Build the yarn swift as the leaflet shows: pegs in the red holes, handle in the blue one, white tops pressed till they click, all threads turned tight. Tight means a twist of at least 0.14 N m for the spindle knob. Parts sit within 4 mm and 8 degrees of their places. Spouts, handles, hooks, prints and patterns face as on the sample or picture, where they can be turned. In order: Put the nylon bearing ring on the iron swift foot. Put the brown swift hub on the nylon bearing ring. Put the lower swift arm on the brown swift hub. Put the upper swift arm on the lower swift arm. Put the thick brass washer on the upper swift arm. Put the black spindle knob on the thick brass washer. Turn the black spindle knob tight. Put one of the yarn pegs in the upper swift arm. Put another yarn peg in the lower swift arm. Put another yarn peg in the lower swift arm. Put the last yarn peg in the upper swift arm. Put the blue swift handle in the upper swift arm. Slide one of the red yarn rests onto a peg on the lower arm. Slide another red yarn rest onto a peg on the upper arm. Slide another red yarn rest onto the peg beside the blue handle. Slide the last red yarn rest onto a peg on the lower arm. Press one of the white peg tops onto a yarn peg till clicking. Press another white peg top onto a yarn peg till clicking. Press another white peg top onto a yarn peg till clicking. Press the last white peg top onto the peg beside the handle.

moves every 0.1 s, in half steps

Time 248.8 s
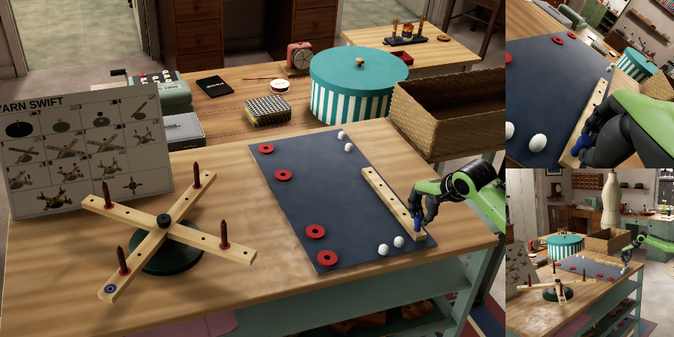C537 R610722493500600500466500594013t515533624i524564626m506558624r490541557e662687412

R500454500
R498442498
R498440488
R493438463500494500500
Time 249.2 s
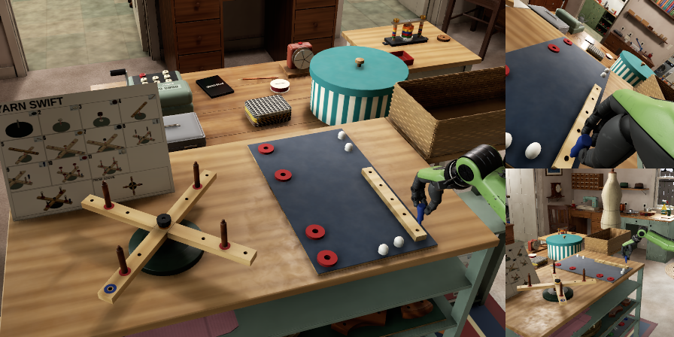C537 R610711492500600500467500594013t515533624i524564625m506558624r490542556e661687414

R487442439500486500500
R487452435498484500500t502509498i499493498r500501500
R490462446498488500500t502510497i499492497m500498499
R492480471t502512496i498491497m500497499
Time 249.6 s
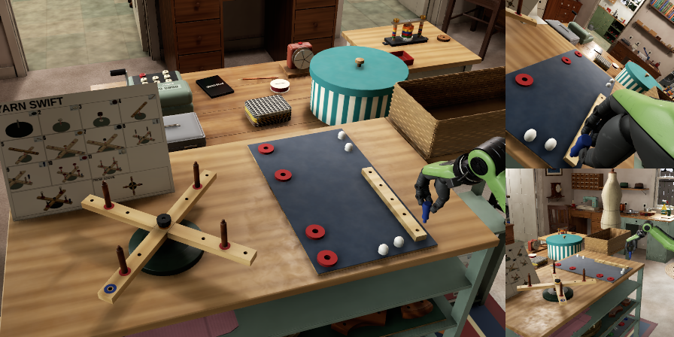C537 R608700479500600500458500591012t515534624i524564625m506558624r490543556e659688409

R495494491500498500500
hold
hold
R500500500500500500500t502507498i499493498m501500500
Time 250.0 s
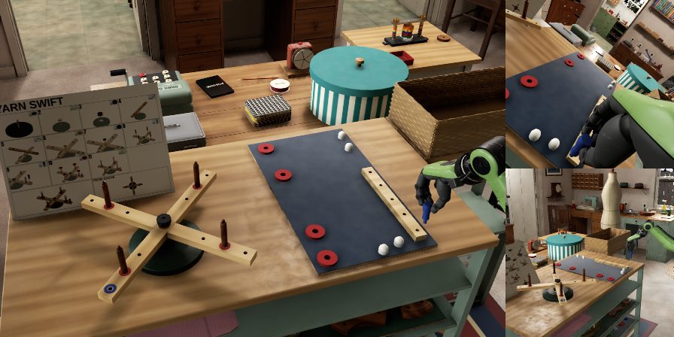C537 R607699478500600500457500590011t515534624i524564625m506557624r490543556e658688408

B506500507
B517500520
R495504503t502508498 B530501534
R491506507 B541502545
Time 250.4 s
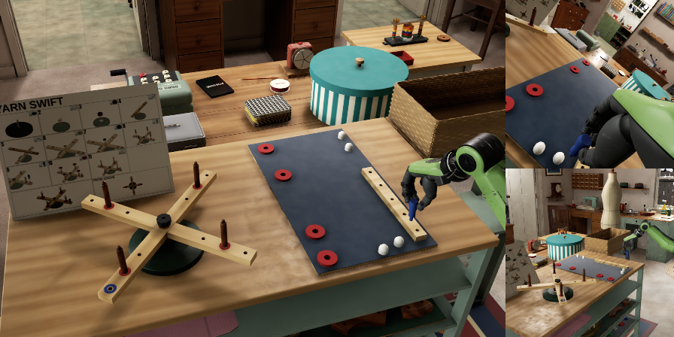C537 R596699481499600501452499587012t515533624i524564625m507557624r490543556e650688415

B550502555
R494502501 B557503562
B562504570
B563504573
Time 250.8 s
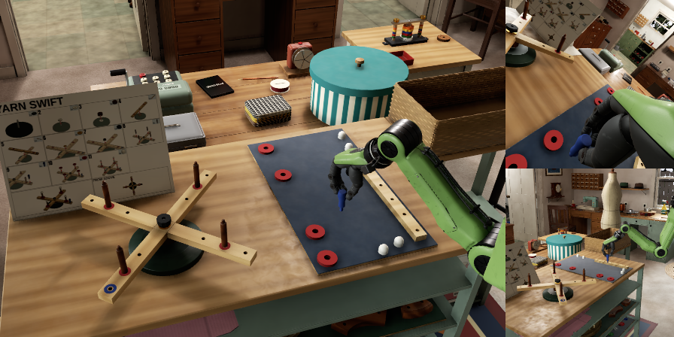C537 R554699489499600500436500577012t515533624i524564625m507557624r490543556e621688434

B563504571
B560504568
B555503563
B547503554
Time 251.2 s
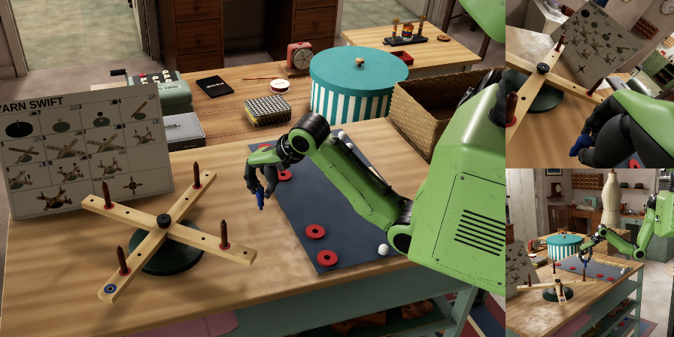C537 R508700488500600500421500561012t515533624i524564625m507557624r490543556e585688448

B538502544
B527501530
R506496499 B515501516
B504501508
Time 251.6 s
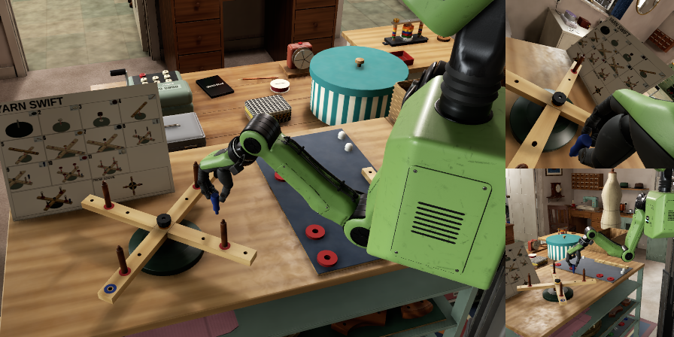C537 R486700485500600500416500553012t515533624i524564625m507557624r490543556e568688452

B499501514
B499501530
B500501546
B500501557
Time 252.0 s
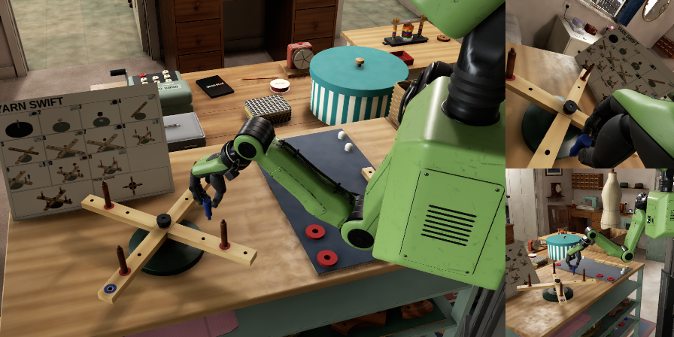C537 R481699476499600500412500547012t515533624i524564625m507557624r490543556e563688451

R494502499 B500500565
B500500570
B500500571
B500500569
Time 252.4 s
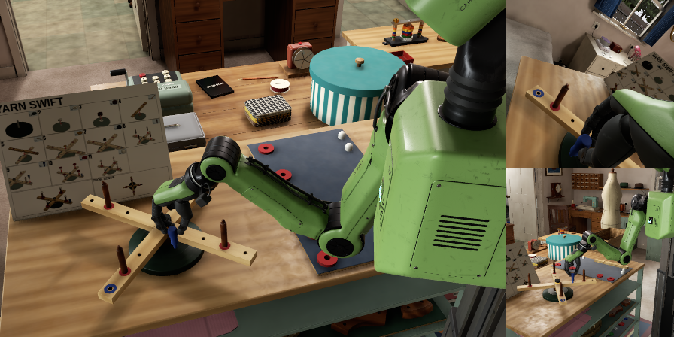C537 R465699453500600500404500528012t515533624i524564625m507557624r490543556e551688444

B500500564
B500501556
B499501545
Rm499500500 B499501531
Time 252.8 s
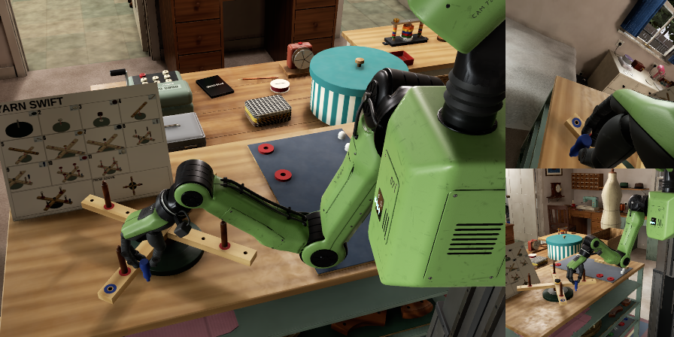C537 R455699431500600500401500511012t515533624i524564625m507557624r490543556e541688438

R504498501 B499501516
R504500503
hold
R500500500
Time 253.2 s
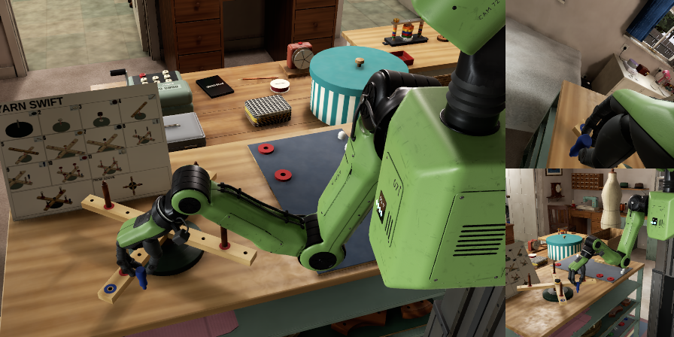C537 R454699428500600500400500508012t515533624i524564625m506557624r490543556e541688437

hold
hold
R479500505500502500500t502509497i499492498 B500500500
R456500510500504500500t502510497
